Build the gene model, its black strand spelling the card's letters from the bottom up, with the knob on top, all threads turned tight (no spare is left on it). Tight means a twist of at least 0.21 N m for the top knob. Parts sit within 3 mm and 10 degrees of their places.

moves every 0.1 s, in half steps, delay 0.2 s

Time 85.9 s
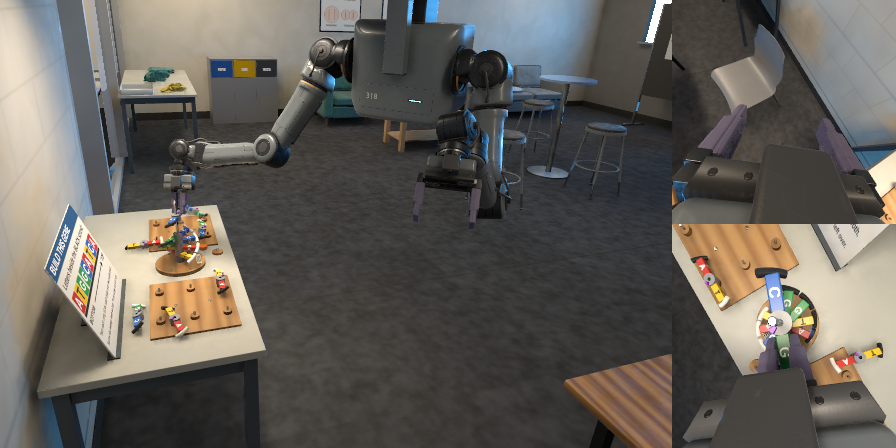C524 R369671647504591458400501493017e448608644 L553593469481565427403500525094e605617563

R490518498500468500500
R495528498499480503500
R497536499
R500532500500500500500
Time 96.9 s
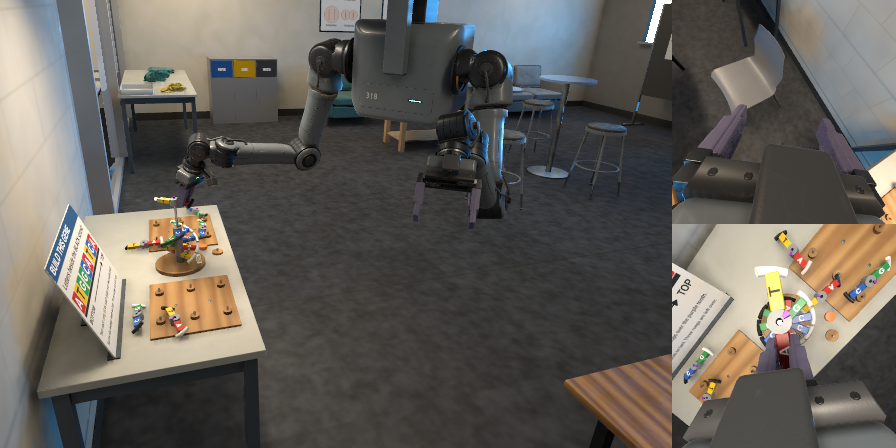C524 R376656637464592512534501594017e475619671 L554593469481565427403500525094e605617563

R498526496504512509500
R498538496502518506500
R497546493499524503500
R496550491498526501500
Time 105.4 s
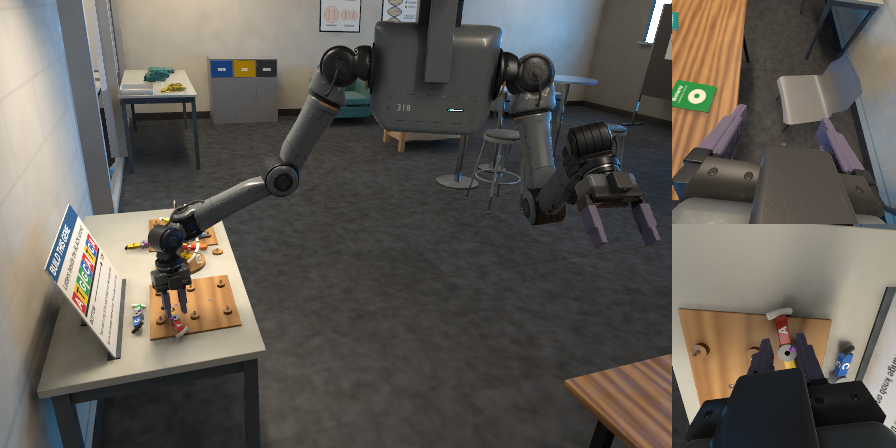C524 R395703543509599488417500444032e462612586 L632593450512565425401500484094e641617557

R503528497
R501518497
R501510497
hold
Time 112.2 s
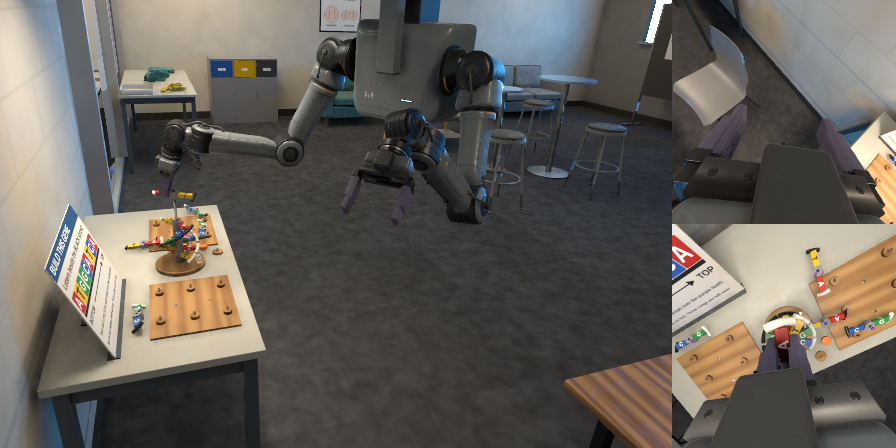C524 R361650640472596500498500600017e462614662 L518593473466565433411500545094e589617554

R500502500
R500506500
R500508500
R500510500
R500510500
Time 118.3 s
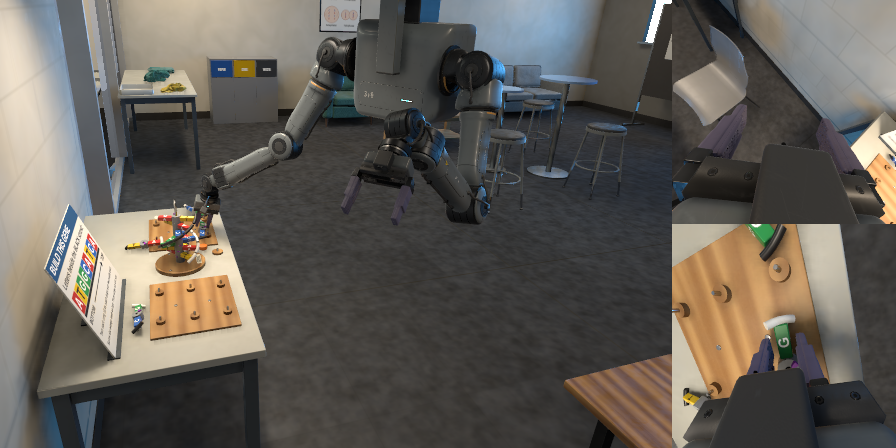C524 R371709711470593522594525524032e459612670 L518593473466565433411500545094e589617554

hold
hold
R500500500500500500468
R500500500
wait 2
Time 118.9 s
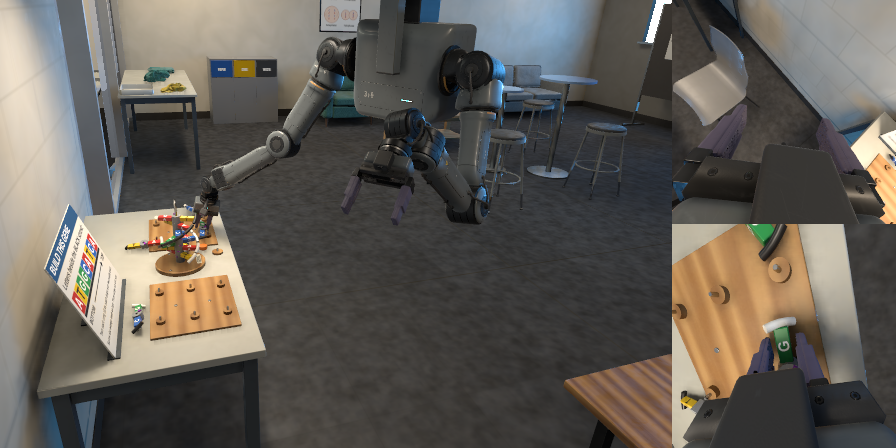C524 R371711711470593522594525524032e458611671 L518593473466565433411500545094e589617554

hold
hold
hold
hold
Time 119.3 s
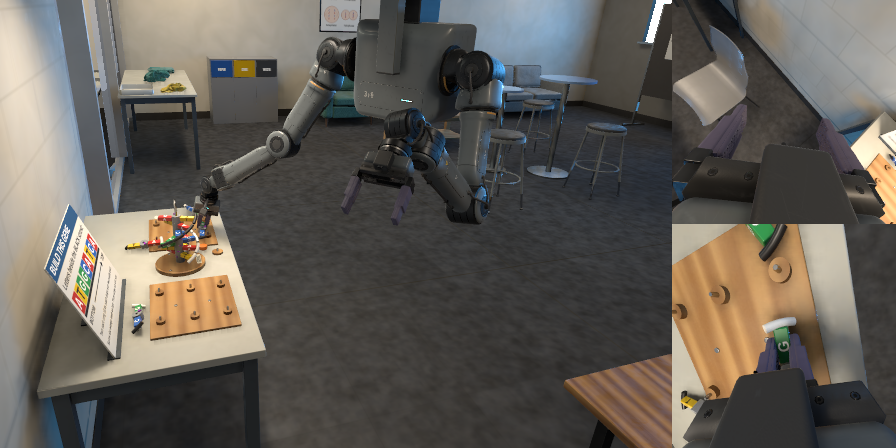C524 R371711711470593522594525524017e458611671 L518593473466565433411500545094e589617554

R500480500
R500458496502494499500
R496430476504476494500
R495412452504458490500
R490410426505444487500
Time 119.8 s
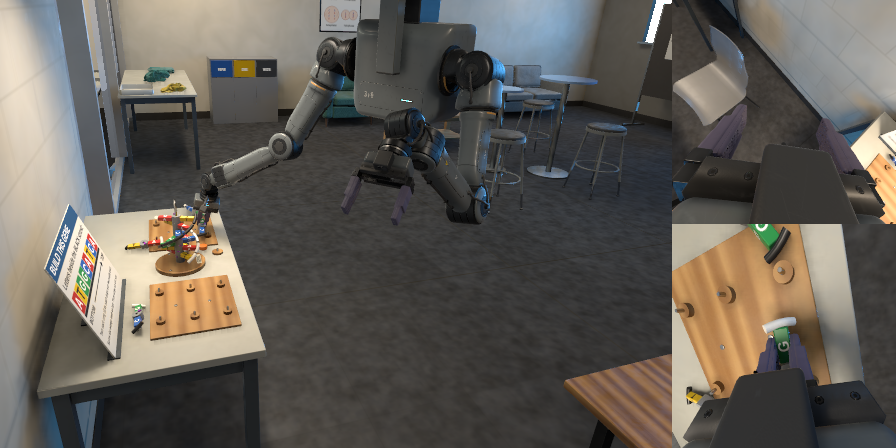C524 R371704710470593521593524528017e464615667 L518593473466565433411500545094e589617554

R490418411505436487500
R488426405505434487500
R488428405506434489500
R488430405505434491500
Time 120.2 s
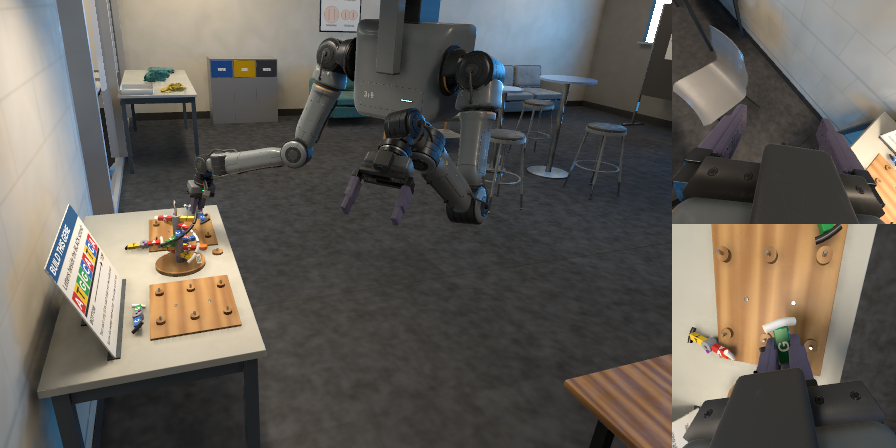C524 R369685693471595512574514566017e471618666 L518593472466565433411500545094e589617554

R490432406503432492500
R489432407504432494500
R487432408503432497500
R488430405503432497500
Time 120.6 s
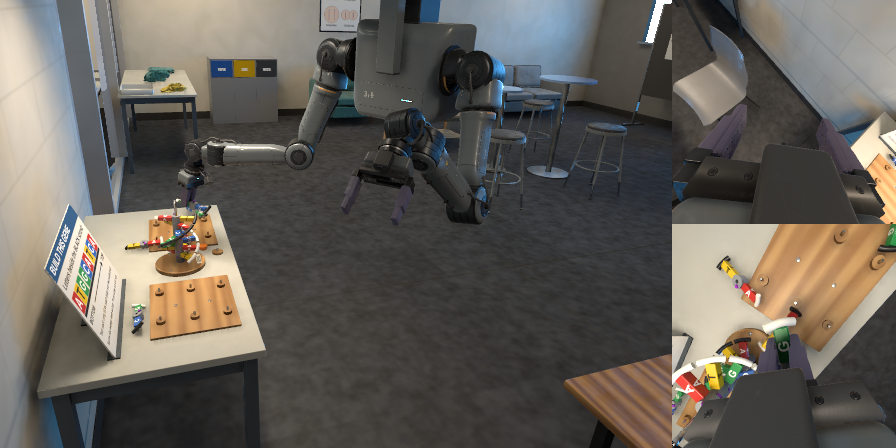C524 R367670672474596502533507594017e472618666 L518593473466565433411500545094e589617554

R489430403504432498500
R487430403503432501500
R489436407502434504500
R490456420501438506500
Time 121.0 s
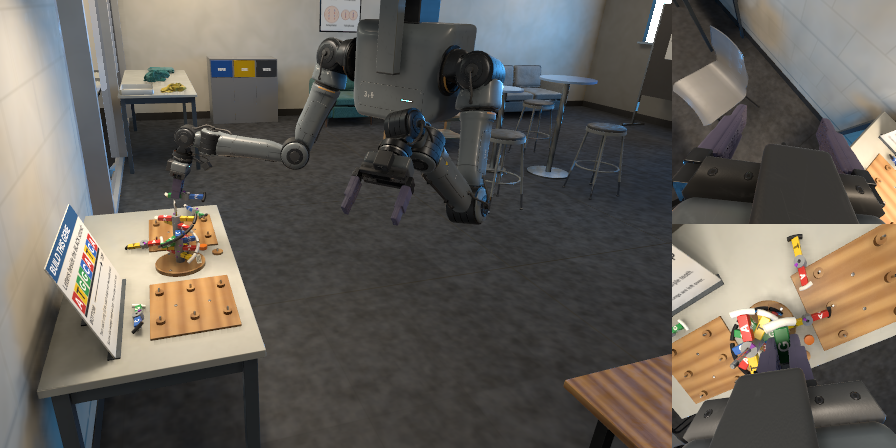C524 R365654651476597492482504598017e466615658 L518593473466565433411500545094e589617554

R492482436501446506500
R496510465501466502500
R499526487500486500500
R500520500
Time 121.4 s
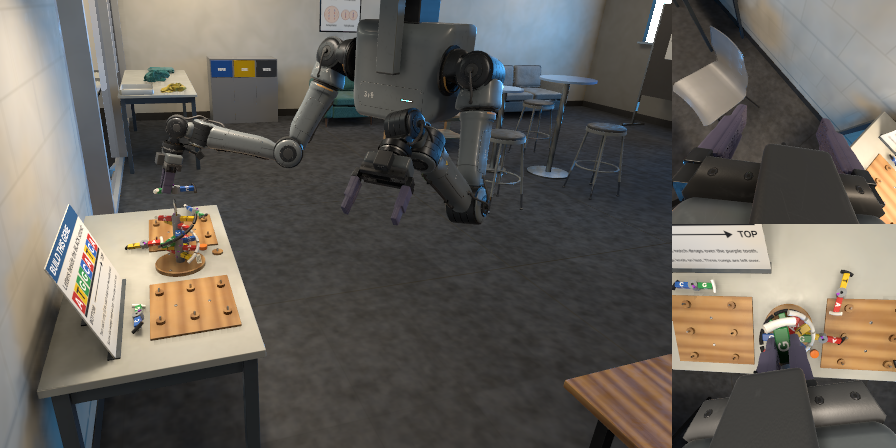C524 R363647636478596484445501583017e463613652 L518593472466565433411500545094e589617554

hold
R500500500
hold
R500502500
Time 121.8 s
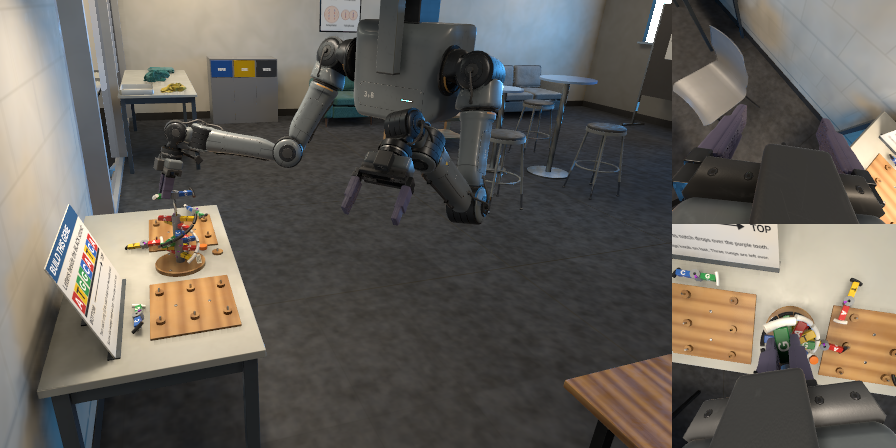C524 R363650635479596482440501580017e463613651 L518593473466565433411500545094e589617554

R500504500
R500506500
R500510500
R500512500
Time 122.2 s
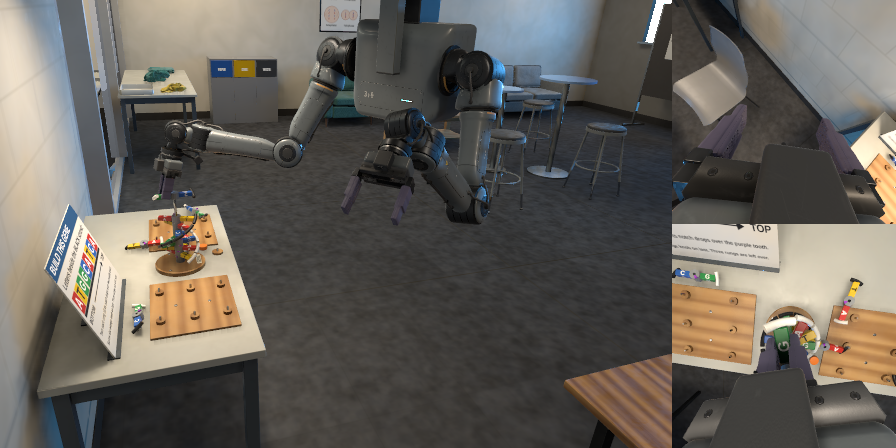C524 R363651635479596482440501580017e463613651 L518593473466565433411500545094e589617554

R500512500
R501510502
R501510502
R500510500
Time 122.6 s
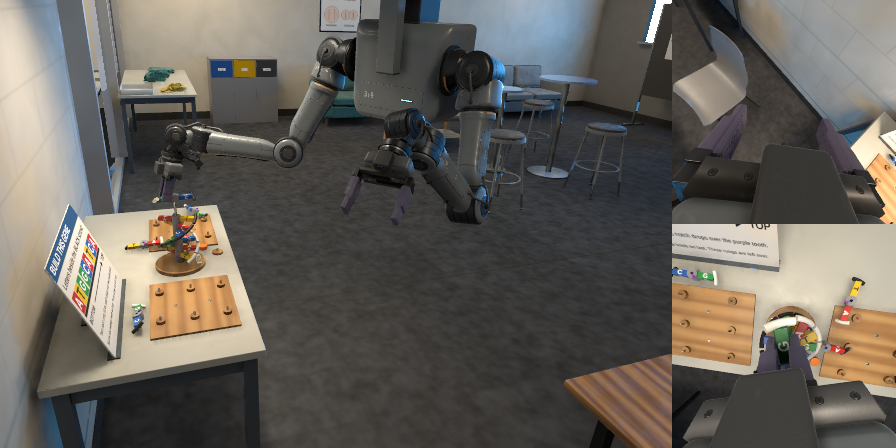C524 R363654635479596482440501580017e464613652 L518593473466565433411500545094e589617554

R500512500
R500512500503500497500
R500510500
R501504502
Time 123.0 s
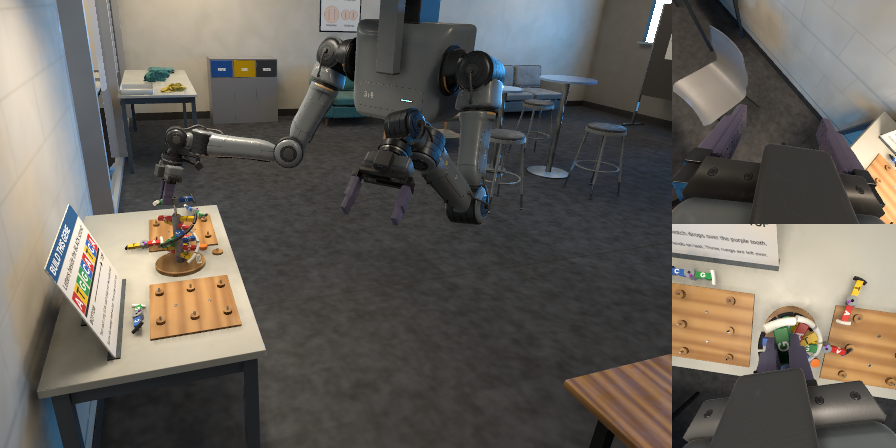C524 R363656635480596483440501580017e463613653 L518593472466565433411500545094e589617554

hold
hold
R500510500504500494500
R500522500505500491500
R500530500505500496500
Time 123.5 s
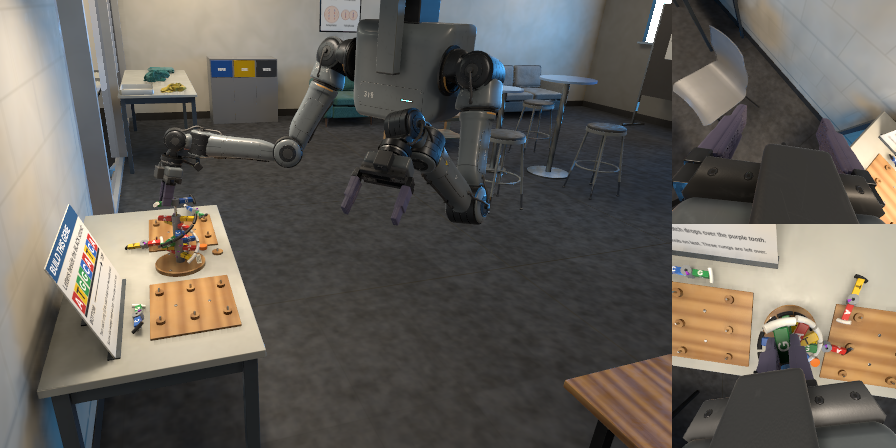C524 R363657635480597484440501580017e462613653 L518593472466565433411500545094e589617554

R500536500
R500530500
R500520500
R500512500
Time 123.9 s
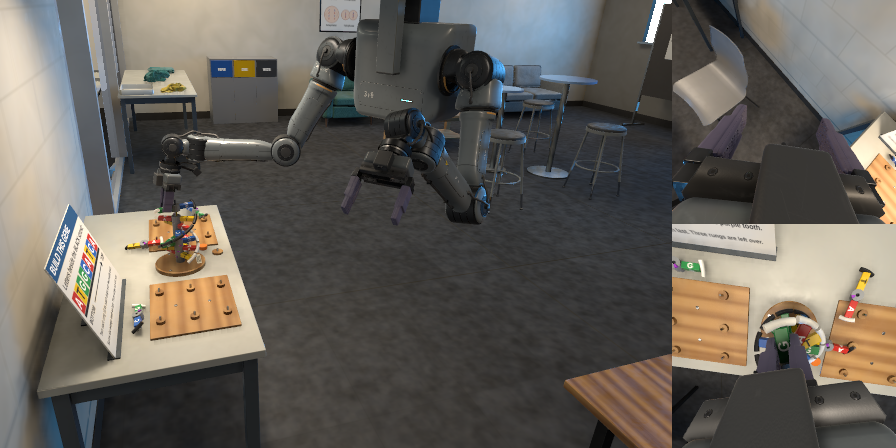C524 R363663635484598487440501580017e461612655 L518593473466565433411500545094e589617554

R500508500
hold
hold
R500500500
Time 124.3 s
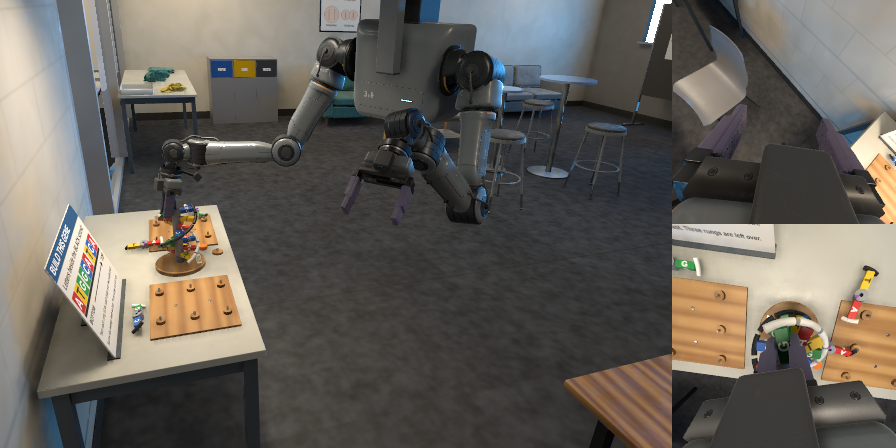C524 R363667635483598486440501580017e461612655 L518593473466565433411500545094e589617554

hold
R500500500499500498510
hold
R500500500500500500500
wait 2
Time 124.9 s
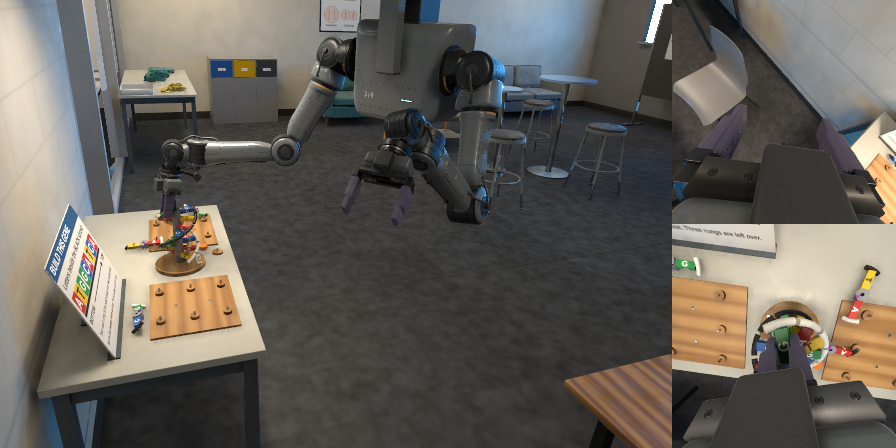C524 R363667635484598486440502580017e461612655 L518593473466565433411500545094e589617554

hold
R500498500
R502480504
R499458509501496502500
R484432524504482505500
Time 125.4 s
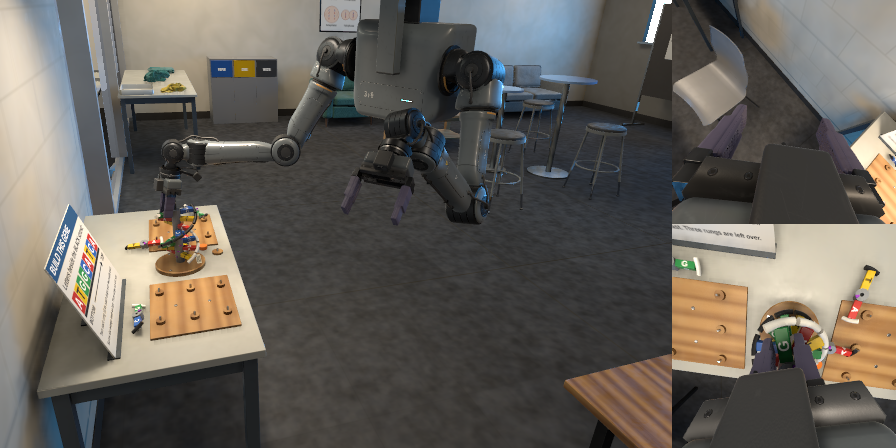C524 R363667635484598486440501580027e461612655 L518593473466565433411500545094e589617554

R465418545508466509505
R453442568514450512500
R455484582517440514500
R477530588520438516500
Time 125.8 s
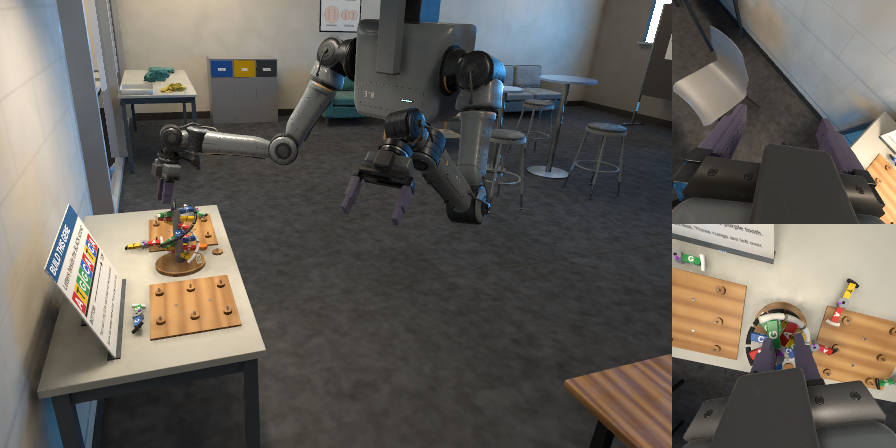C524 R358651642481597487426494567027e456610657 L518593472466565433411500545094e589617554

R500564587519438514500
R524590581518442512500
R539604575518450512500
R550614566515458511500
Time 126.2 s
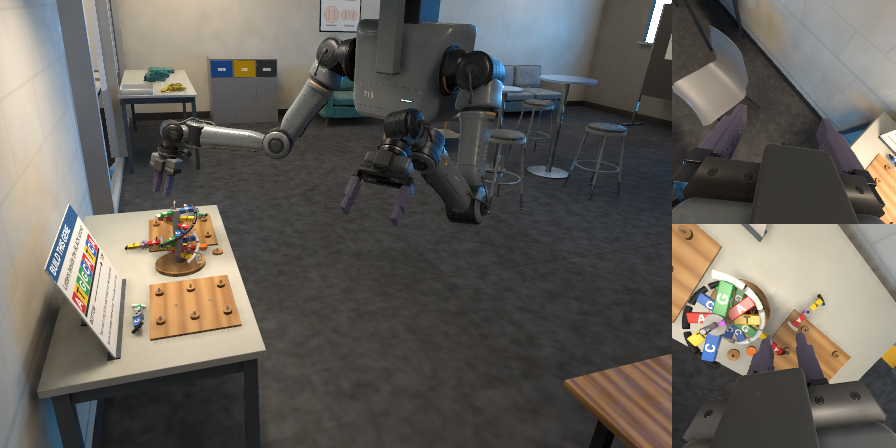C524 R354660661476597491405479524032e457611671 L518593473466565433411500545094e589617554

R550616557512462508500
R542614543511468506500
R530602531509476505500
R513576514506488504500
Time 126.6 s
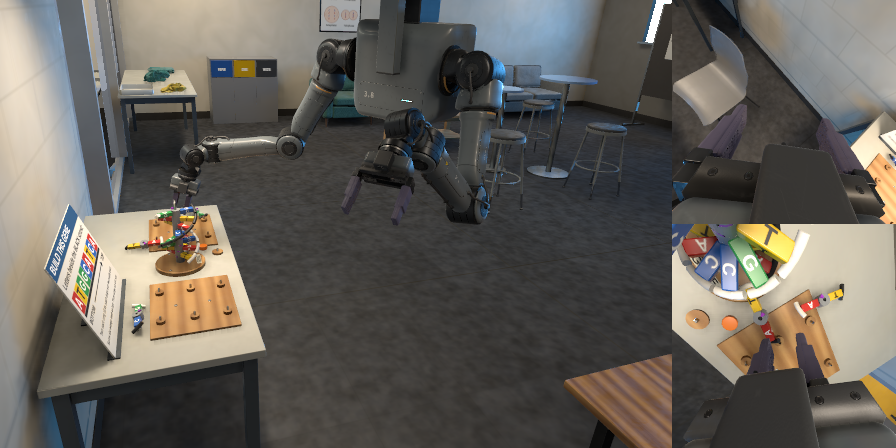C524 R364685675472596494405471490032e465613686 L518593473466565433411500546094e589617554

R500548504503496503500
R495520498
hold
R500500500
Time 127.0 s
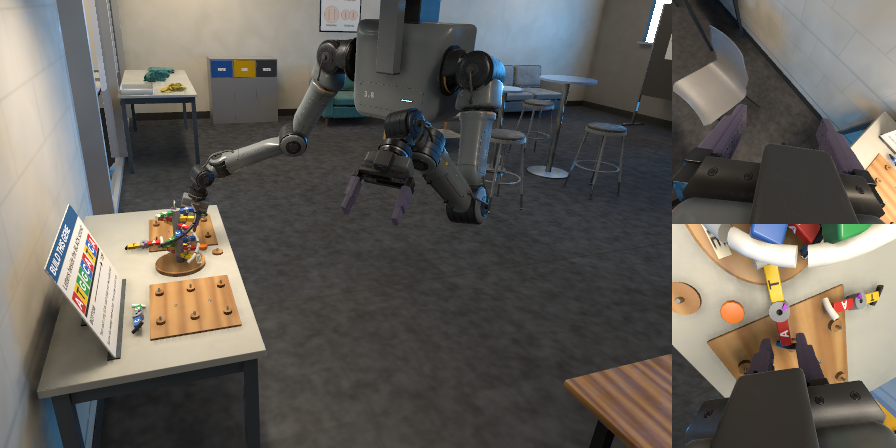C524 R367700678470595495407470480032e464612688 L518593473466565433411500545094e589617554

hold
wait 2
R499500498
hold
R499500498
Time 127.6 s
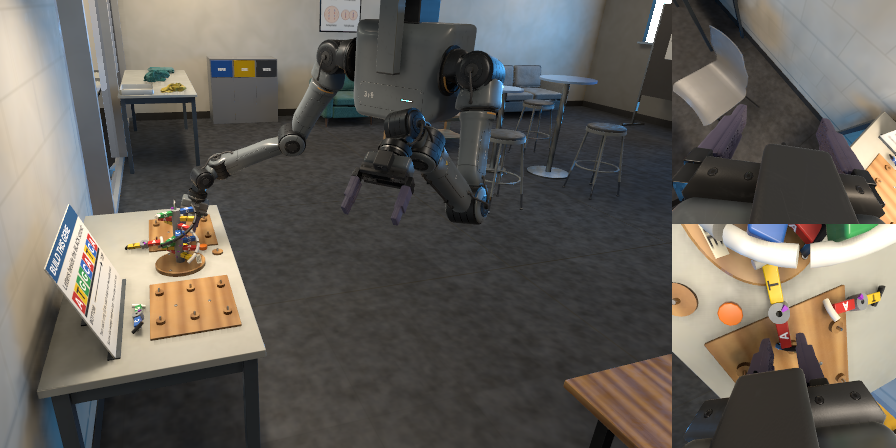C524 R367700678470595495407470480032e464612688 L518593473466565433411500545094e589617554

hold
hold
R496518500
R490536498
R488540497
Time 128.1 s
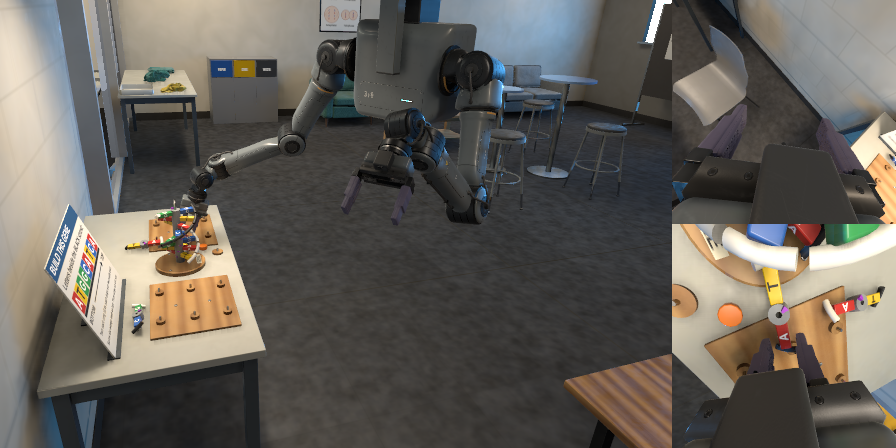C524 R366701678470595495407470480032e464612688 L518593473466565433411500545094e589617554

R488536498
R491526499
R496516500
R498508501
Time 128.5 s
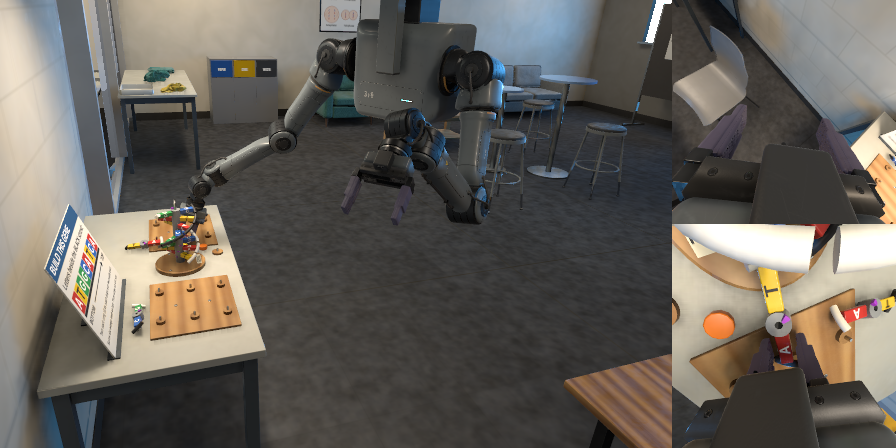C524 R364710677470595495407470480032e454607683 L518593473466565433411500545094e589617554

R500504500
R500502500
hold
hold
